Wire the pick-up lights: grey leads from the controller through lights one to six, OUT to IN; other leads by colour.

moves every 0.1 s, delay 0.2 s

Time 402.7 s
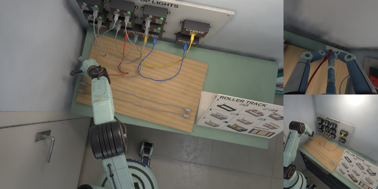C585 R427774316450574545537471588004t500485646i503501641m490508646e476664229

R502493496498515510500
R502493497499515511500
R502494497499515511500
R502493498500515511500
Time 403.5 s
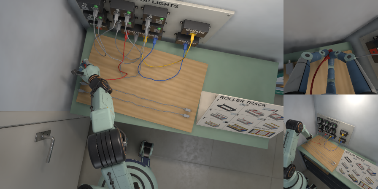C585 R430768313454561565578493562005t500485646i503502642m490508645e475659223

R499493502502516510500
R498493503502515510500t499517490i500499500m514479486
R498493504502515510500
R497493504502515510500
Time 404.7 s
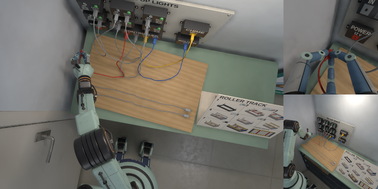C585 R429759323481542589595530506006t500485645i505502643m490508645e466662224

R509501535
R513501529
R518500522
R521499512t500515493i487493490m518488488
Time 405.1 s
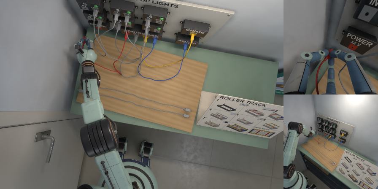C585 R433760342481542589595530506006t500485645i505502643m490508645e468669231

R523500504
R522500500
R518500499
R515500499t500511495i494498497m512487491
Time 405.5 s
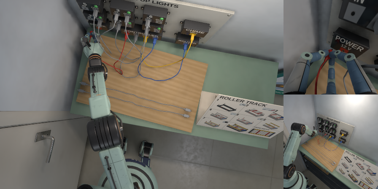C585 R442760348481542589595530506003t500486645i502500641m492510645e473671234

R511500499t500512494i493497495m514486489
R506500499t500497502i508505506m496496501
Rt500504498i500501501m505491496
Rt500499500i506505505m498495500
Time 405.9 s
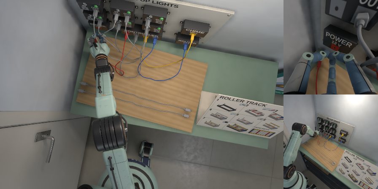C585 R449760348481541589595530507000t500489644i500499639m495509644e476670234

Rt500507497i498500500m508492495
Rt500512494i492497495m514488490
Rt500513493i490496493m515489489
Rt500499502i509507506m496500502
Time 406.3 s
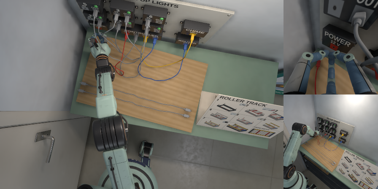C585 R449760348481541589595530507001t500487645i502500641m492507645e476670234

Ri509507506
hold
hold
hold
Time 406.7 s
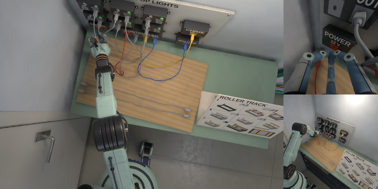C585 R449760348481541589595530507001t500488646i503501643m492506646e476670234

R499502499500498497500t500492500i508505500m492505500
R498505498500496493500i508505500
R496507496500494490500
R494508495500493488500
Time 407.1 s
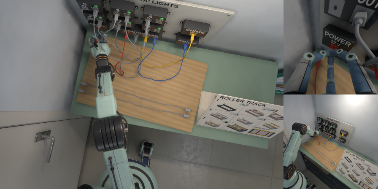C585 R449760348481542589596528508010t500486647i511506647m489506647e476670234

R494509495501492487500
R494510496501491486500
R494510496500492486500
R494510496500492485500
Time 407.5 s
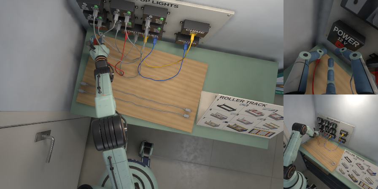C585 R447763346480544587598513516025t500479647i518510647m482510647e475671234

R494511497500491486500
R494511498500491486500
R495511498501491486500
R495511498501492486500
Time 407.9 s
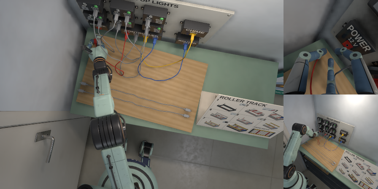C585 R444768344479548585596492529025t500479647i518510647m482511647e474673235

R495512498501492486500
R495512499500492486500
R497509500500493489500
R498507500500495492500
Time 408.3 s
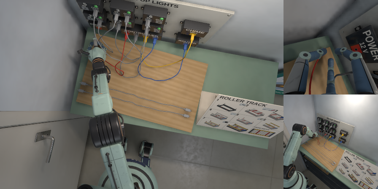C585 R442773343479552583586469542025t500479647i518511647m482511647e473675236

R499504500500497495500
hold
hold
hold
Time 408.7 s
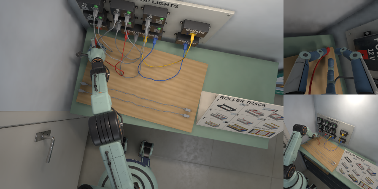C585 R441777343479555581577458548025t500479647i518511647m482511647e472677237

R498506506499502500500
R497512512498503500500
R497514511
R499511506499500500500
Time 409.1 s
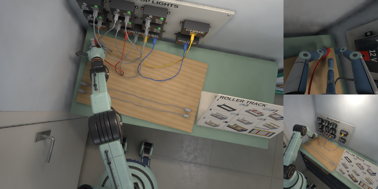C585 R441777344480555581577458547025t500479647i518511647m482511647e471678238

R500506502
hold
hold
hold
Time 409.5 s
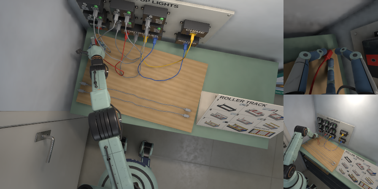C585 R440782347481557580578459547025t500479647i518511647m482511647e470683240

hold
hold
hold
hold
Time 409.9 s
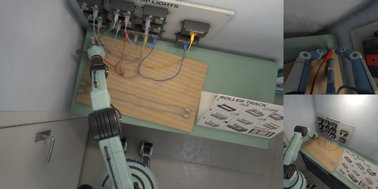C585 R440782347481557580578459547025t500479647i518511647m482511647e470683240

hold
hold
hold
hold
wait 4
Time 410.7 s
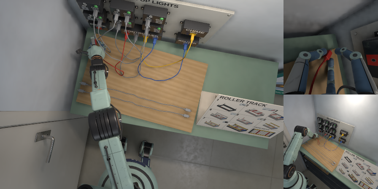C585 R440782347481557580578459547025t500479647i518511647m482511647e470683240

hold
Rm499499500
hold
hold
hold
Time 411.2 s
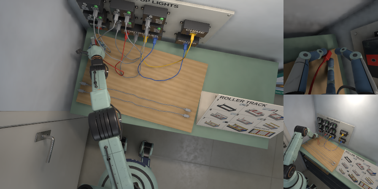C585 R440782347481557580578459547025t500479647i518511647m482511647e470683240

hold
Rt500506500i495497500m504497500
Rm504498500
Rt500506500m504498500
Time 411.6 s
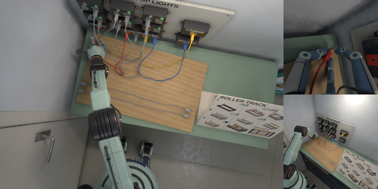C585 R440782347481557580578459547025t500479647i518511647m482510646e470683240

Rt500504500i496497500m504498500
Rt500507497i493496496m507495496
Rt500513493i485491491m516490491
Rt500518490i480489487m522487486
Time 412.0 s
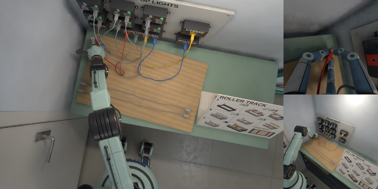C585 R440782347481557580578459547015t500485648i513507647m485509647e470683240

Rt500517491m520486487
R500498499t500515493i488493493m518487489
R500494499t500512494i492495495m514489492
R500490498
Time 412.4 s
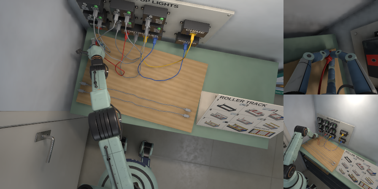C585 R440782347481557580578459547006t500488646i505503643m489510646e470683240

R500487497t500511494i492496495m513489492
R501488498t500511495i493496496m512490493
R501494499t500510495i494497496m511490493
R500498500i494497497
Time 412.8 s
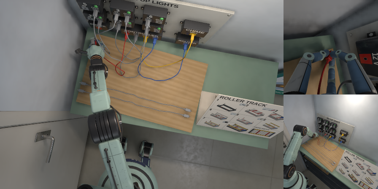C585 R440778346481557580578459547007t500487646i506503643m488510646e471680239

Ri495497497m510491494
Rt500509495
Ri495498497
Rt500509496m509491495
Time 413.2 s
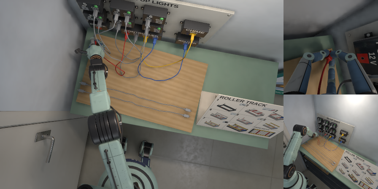C585 R440777346481557580578459547007t500487647i506503644m488510646e471678238

R500497500501503502500i495497497m510491494
R501493499503506503500t500510495i494497496m511490493
R501490498504508504500t500510495
R501488497505510505500i495497497m510491494
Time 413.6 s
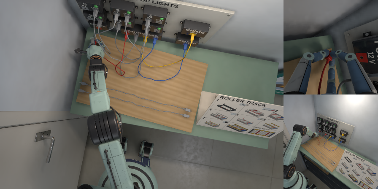C585 R440776346483556581580460544007t500487647i506503643m488510646e471678238

R502485497506512506500
R503482497507513506500
R503480497508514506500
R504482498508515506500
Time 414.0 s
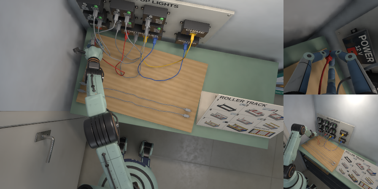C585 R441770345492548587589464528007t500487647i506503643m488510646e469675236

R505486499508515506500
R506489501508514505500
R507492503508512504500
R508494504507511504500
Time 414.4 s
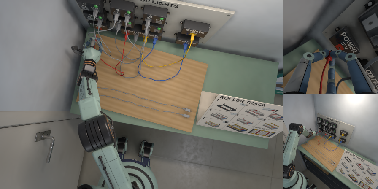C585 R444762345508537593595470504007t500487647i506503643m488510646e465674233

R507496506505507502500
R504498508502504501500
R502500506
R501499502501500500500
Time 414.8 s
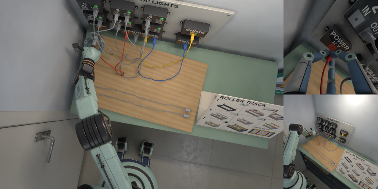C585 R447759346518530594596475490007t500487647i506503643m488510646e462676234

hold
R500500500
hold
hold
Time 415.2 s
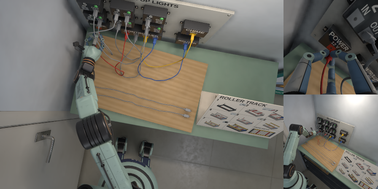C585 R448759348519529594596475488007t500487647i506503643m488510646e462677235

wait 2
R501501503500499500500
R501502505500498500500
R502502506
R502501505500499500500
R501500504
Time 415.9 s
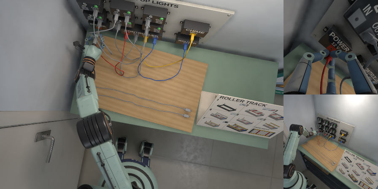C585 R448760349518529594596475489007t500487647i506503643m488510646e463678236

R500500504
R500500503
R501500503
R501500502
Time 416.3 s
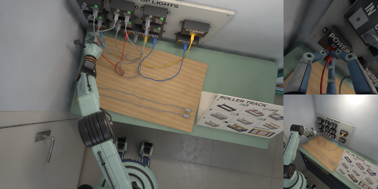C585 R448760351517529594596475490007t500487647i506503643m488510646e463679236

Ri494497497
Rt500511495i493496496m512489493
Rt500512494i491495495m514489492
Rt500513494m514488491
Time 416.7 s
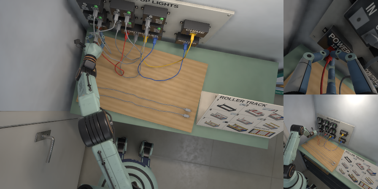C585 R448760352517529594596475490007t500487646i506503643m488510646e463680237

R500501501
Rt500512494i492496495m513489492
R501501503
R501501504t500511495i494497496m512490493
Rt500510495i494497497m511490493
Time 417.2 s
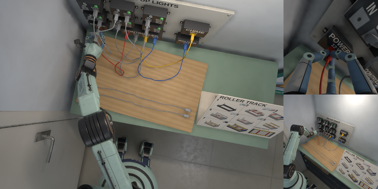C585 R448760352517529594596475490006t500487647i506503643m488510646e463680237

Ri495497497
hold
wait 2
R501499503
hold
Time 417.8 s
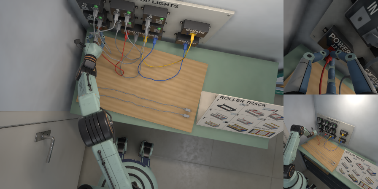C585 R448760352517529594596475490007t500487647i506503643m488510646e463680237

R501500504501500500500
hold
Rt500511495i493497497m512490493
hold
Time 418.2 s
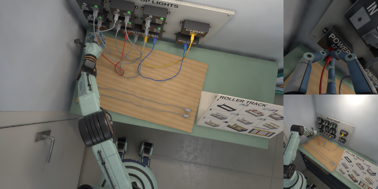C585 R448760352517528594596475490006t500487647i506503643m489510646e463680237

hold
R501499504
R501499506t500510495i494497497m511490494
hold
Rt500509496i496498498m509491495
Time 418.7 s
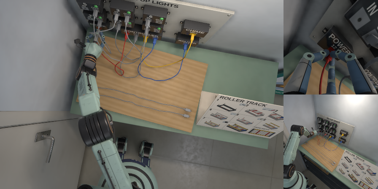C585 R448760352517528594596475490006t500487647i505503643m489510646e463680237

hold
Ri497499499
Ri498499499
R501500502t500508496m508492495
R500500500
hold
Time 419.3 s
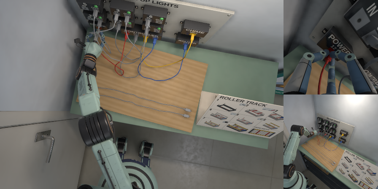C585 R448760353517528594596475490006t500487647i504502643m488510646e463680237

hold
Ri499499500m507492496
Rt500504498i502501501m504494497
Rt500497499i509505503m497498499
Rt500492500i513508503m493500500
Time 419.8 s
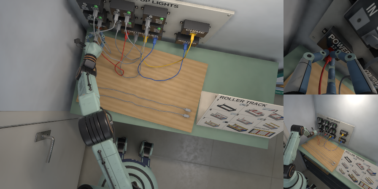C585 R448760353517528595596475490006t500487647i505503643m488510647e463680237

Rt500491500i512507503m493500500
Rt500493500m493501500
Rt500497500m497501500
hold
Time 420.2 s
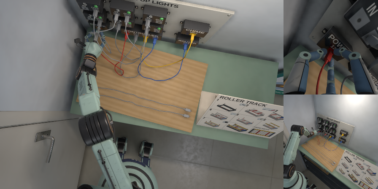C585 R448760353517528595596475490024t500479647i517509646m482510646e463680237

Rt500501500
hold
hold
R500501496501500500500
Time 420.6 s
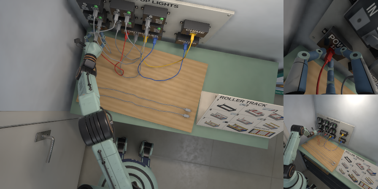C585 R448760353517528595596475490028t500477647i519511647m480511646e463680237

R499503492503499500500
R499504489505497500500
R499506487505497500500
R499505488505498500500
